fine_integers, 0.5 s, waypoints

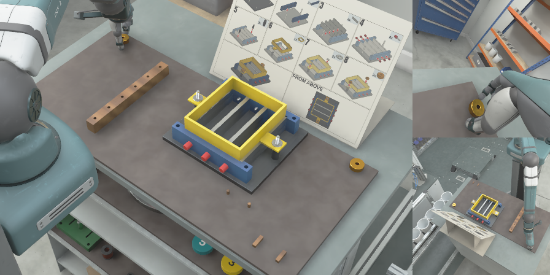R 632 369 25, 0 0 -100, 85 52 0, 29, tips 15 16 124, 15 77 126, 6 43 75. Base. Camera -243 -623 1079, 52 42 -74, 63 -78 0
63160,36850,2540,15314,27396,52,2853,1541,1644,12434,1540,7672,12555,590,4322,7453,0,0,0

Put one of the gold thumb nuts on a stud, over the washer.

63159,36846,2566,15305,27419,66,1607,1553,2472,12437,1555,6722,12559,587,4325,7445,-1,-16,0
